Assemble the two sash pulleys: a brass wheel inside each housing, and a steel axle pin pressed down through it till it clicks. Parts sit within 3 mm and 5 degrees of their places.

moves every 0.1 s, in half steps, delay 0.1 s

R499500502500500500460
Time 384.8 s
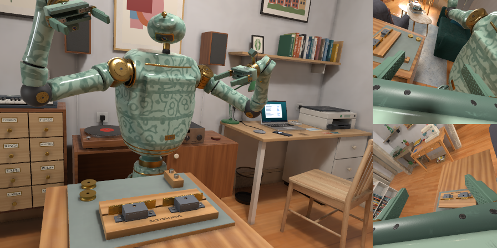C513 R433483434575533443434538435110e376535470 L536514523416534458453490588110e586551593

R499508502499500502460
R501522503500500504469
R500548504502500508500 L499498502
R497574508502500511500
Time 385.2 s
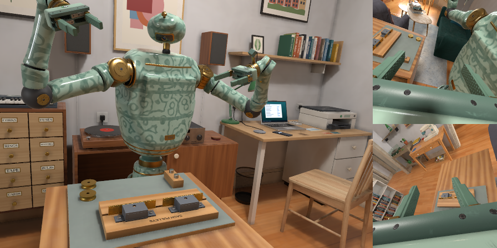C513 R433488434574535443433536435064e377539471 L536515523416534458453490588110e586551593

R496594509502500516500
R496602509502500518500
R496606509504498519500
R495606511504498519500
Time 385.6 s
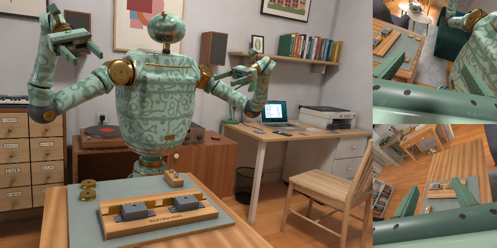C513 R433510436569545444429528435064e378554480 L536514523416534458453490588110e586551593

R495608511502500518500
R496608509501500520500e505562565
R495606511503500521500e506556568
R497606512504500519500
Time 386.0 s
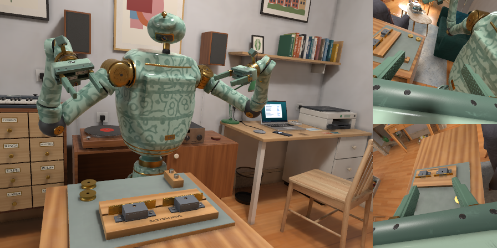C513 R432534439562555445426519435064e379568494 L536514523416534458453490588110e586551593

R497606512502500518500
R495606511502498518500
R496604509502498518500e490520582
R495606508502500518500e488512581
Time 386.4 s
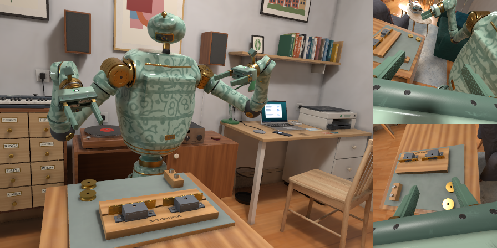C513 R431558441555564446425510435064e379576513 L536514523416534458453490588110e586551593

R493600510502500518500e486502574
R495588511502500516500e492500561
R496572509501500513500e501504546
R497556505503500509500
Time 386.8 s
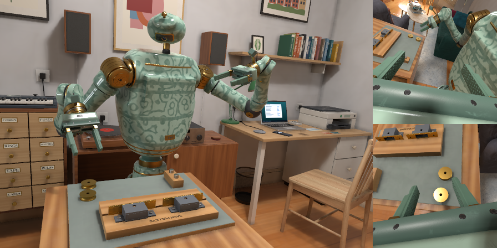C513 R430577443547571447424501435064e378577527 L536514523416534458453490588110e586551593

R498534503501500506500
hold
hold
R500498500
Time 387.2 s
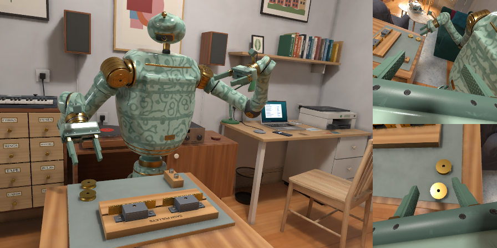C513 R430582444545572448424500435064e378578529 L536514523416534458453490588110e586551593

hold
R501512498
R503532495502500501500
R505544492
R507548493500502500500
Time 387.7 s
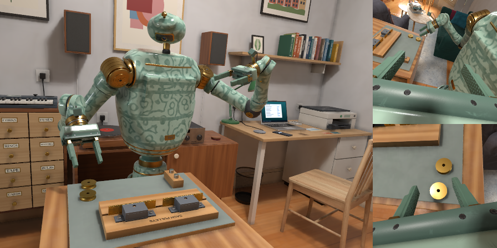C513 R430587443545573448424500435064e380579530 L536514523416534458453490588110e586551593

R506546494
R502542497
R498534499e519510515
R499528502
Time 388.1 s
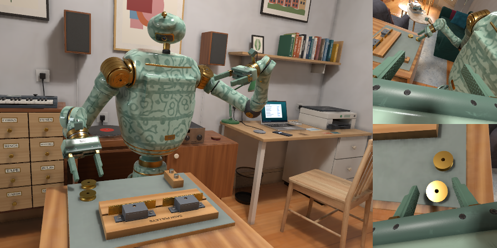C513 R431596442544573448424500435064e384582534 L536514523416534458453490588110e586551593

R500518500
hold
hold
R499498502500500500470
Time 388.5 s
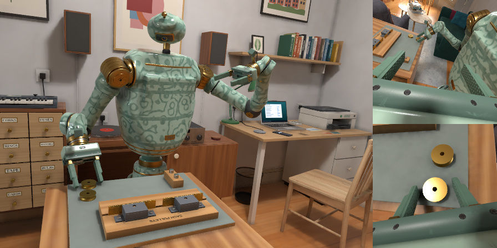C513 R431600442544573448424500435064e386582535 L536514523416534458453490588110e586551593

hold
hold
hold
hold
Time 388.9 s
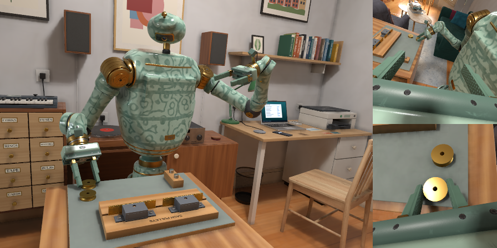C513 R431600442544573448424500435044e386582535 L536514523416534458453490588110e586551593

hold
R500470500
R504442498
R519430486e461476439
R538432470500502500500e456466412
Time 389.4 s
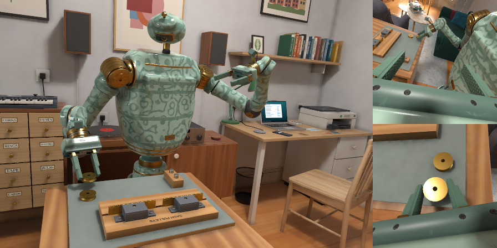C513 R433590441544573448424500436044e380579528 L536514523416534458453490588110e586551593

R559458452500504500500e466462395
R571486441500506500500e483464389
R577498436498506499500e493456386
R580500435498506499500e493438381
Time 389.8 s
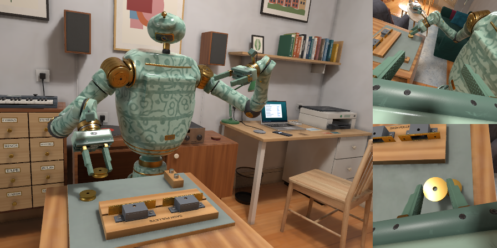C513 R448585428541573446421500439044e376570504 L536514523416534458453490587110e586551593

R579500437499506497500e503426378
R576498437499504497500e519432389
R567498443499504497500e534446410
R556498450498504499500e539462432
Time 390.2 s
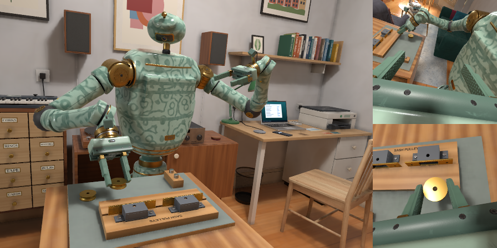C513 R464585415539573445419500442044e380556479 L536514523416534458453490587110e586551593

R542498465498504499500e535476453
R531498475e527486470 L499500502
R518498488e515494484
hold
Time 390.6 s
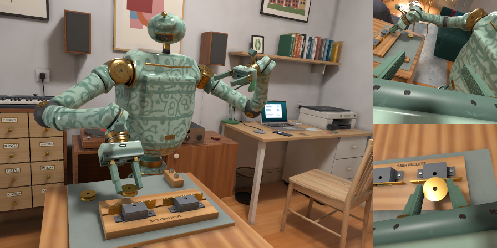C513 R471586408538573443417500444044e385552472 L536515523416534458453490587110e586551593

hold
hold
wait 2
R501514503e498496499
R501530506e495488497
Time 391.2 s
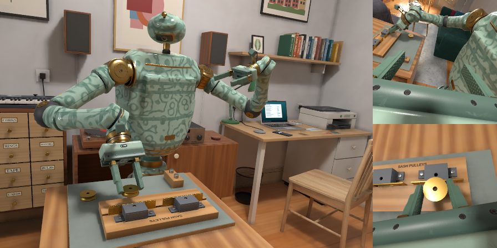C513 R471586409539573443418500443044e385552472 L536515523416534458453490588110e586551593

R500532504e494482494
R499526502e495480492
R499520502e497484493
R499516502500500500516e499490494
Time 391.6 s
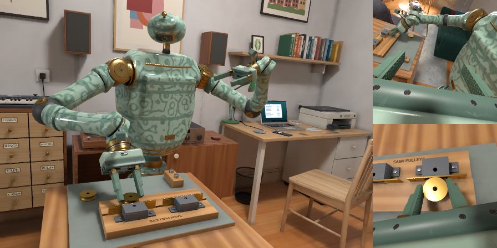C513 R471593409539573443418500443044e384549471 L536515523416534458453490588110e586551594

Re498494496
R499502502
hold
hold
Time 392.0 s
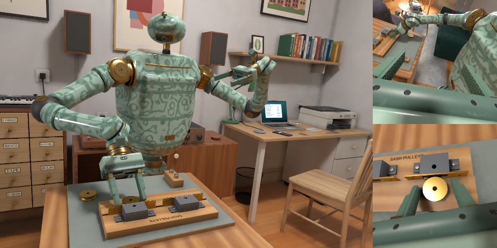C513 R471594409539573443418500443060e384548470 L536515523416534458453490588110e586551593

R496500507506504502500
R492500516511508505500
R489500524515510510500
R486500529520512513500
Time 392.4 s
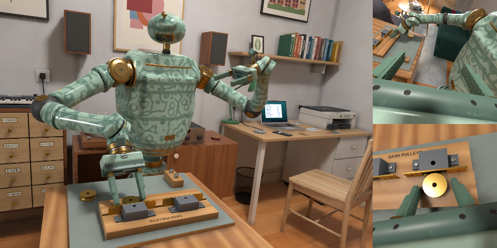C513 R470595412533578447415501447060e385547469 L536515523416534458453490588110e586551593

R484500528521514511500
R487500525518512509500
R490500520513508509500
R492500516510506507500
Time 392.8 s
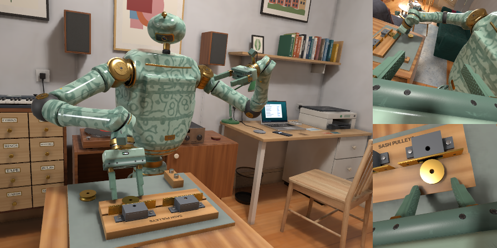C513 R467595418523587456411500455060e386546467 L536515523416534458453490588110e586551593

R496500509507504504500
hold
hold
R500498500500500500460
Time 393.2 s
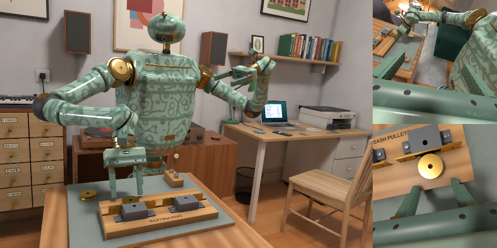C513 R467595419520588458410500457060e387545467 L536515523416534458453490588110e586551593

R500498500500500500460
R499500502500500500463
hold
hold
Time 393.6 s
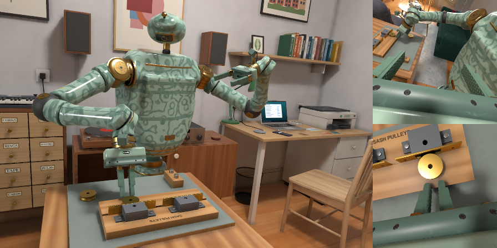C513 R467595419520588458410500457015e387545467 L536515523416534458453490588110e586551593

R500498500
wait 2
R507498485
R515496469498500499500
R517498463
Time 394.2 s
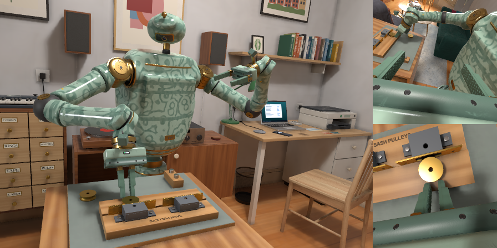C513 R468594416520588458410500457015e390546466 L536514523416534458453490588110e586551593

R516500465
R515498469
R512498474
R507498485
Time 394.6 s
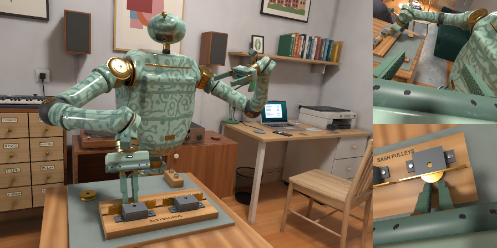C513 R471595409520588458410500456015e395548464 L536515523416534458453490588110e586551593

hold
hold
hold
hold
R497474505e490474493
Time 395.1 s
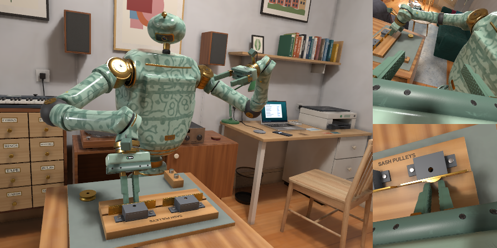C513 R472594408520588457410500457015e395548464 L536515523416534458453490588110e586551593

R491448511501498498540e479458491
R464448522497494498540e448454507
R441464533492488495540
R423482538488484492513
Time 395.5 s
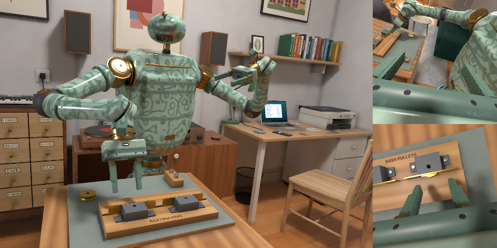C513 R465585412524586456412500453060e384538465 L536515523416534458453490588110e586551593

R417496540488482492500
R419502541488480492500
R424500541488480492500
R429500540491482492500
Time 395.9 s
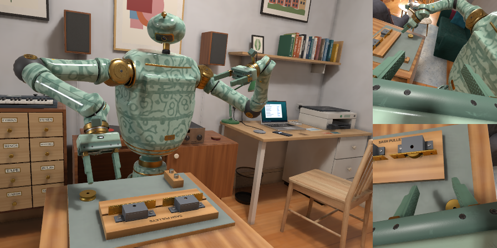C513 R447585421535580451419500441064e369506474 L536514523416534458453490588110e586551593

R435502534493486493500
R448504526494490494500
R465502518497494498500e479492529
R482500510498496499500
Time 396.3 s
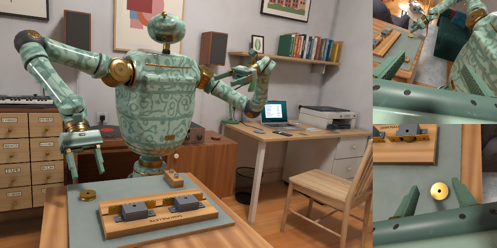C513 R436585427543576451424501435064e365495482 L536514523416534458453490588110e586551593

hold
hold
hold
R507524493
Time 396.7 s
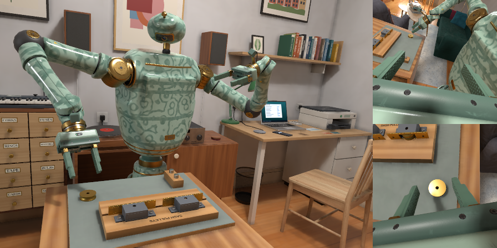C513 R435585427543576451425501434064e365495483 L536515523416534458453490588110e586551593

R513546487499502502500e502560478
R510552488
R507548493
R502540497e500544493
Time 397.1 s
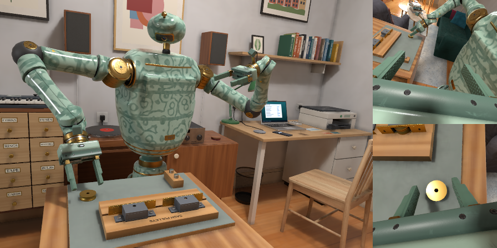C513 R437596425543576451425500434064e365507479 L536515523416534458453490588110e586551593

R498532499e494540501
R500516500e496524502
R499506502
hold
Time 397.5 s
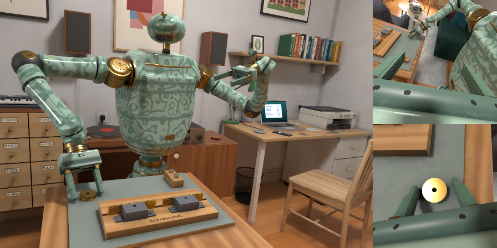C513 R438600424543576451425500434064e364512479 L536515523416534458453490588110e586551593

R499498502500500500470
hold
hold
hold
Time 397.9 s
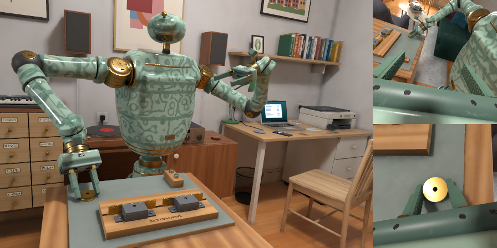C513 R437600425543576451425500434044e364512479 L536515523416534458453490588110e586551593

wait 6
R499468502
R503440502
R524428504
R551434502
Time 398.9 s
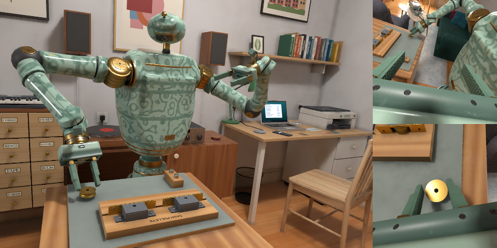C513 R439590425543576451425500434045e363508482 L536514523416534458453490588110e586551593

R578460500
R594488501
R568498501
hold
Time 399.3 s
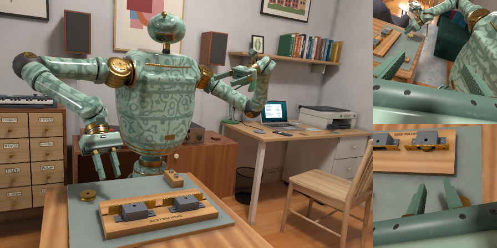C513 R456585425542576451425500434034e369516474 L536515523416534458453490587110e586551593

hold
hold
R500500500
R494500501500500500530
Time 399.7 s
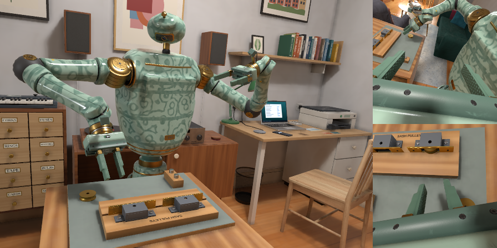C513 R456585425543576451425500434034e369516474 L536515523416534458453490588110e586551593

R467500503500502500500
R439500506502504501500
R424500508502504501500
R424500508502504501500
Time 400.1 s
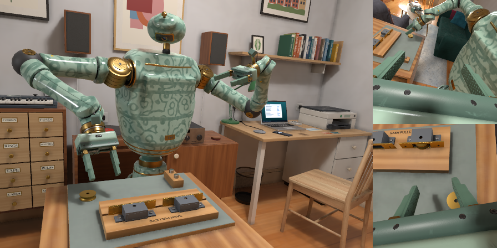C513 R445585426541576450423500436064e364509480 L536514523416534458453490588110e586551593

R439500506502504501500
R459500505
R478500500
R493500500
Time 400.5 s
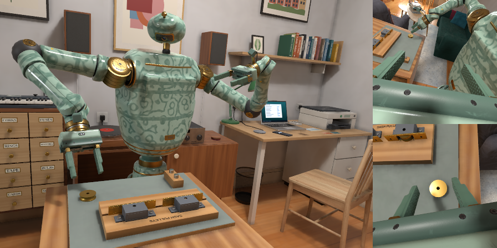C513 R435585427540577450422500437064e361503485 L536515523416534458453490588110e586551593

hold
hold
R509522494
R513546487498502499500
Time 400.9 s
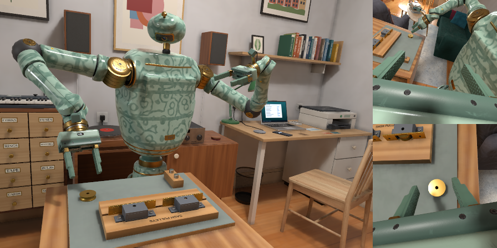C513 R436587426540577450422500437064e362504484 L536514523416534458453490588110e586551593

R512554489
R506548494
R503538499
R500530500
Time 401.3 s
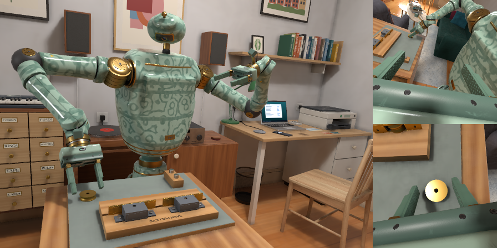C513 R438598424540576449422500438064e364511479 L536514523416534458453490588110e586551593

R500518500e499518497
hold
hold
R499500502501500498470
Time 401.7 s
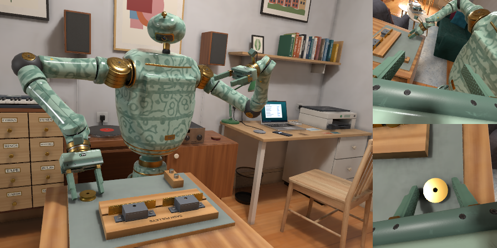C513 R438600424540576449422500438064e364514479 L536514523416534458453490588110e586551593

hold
hold
hold
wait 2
R499472502
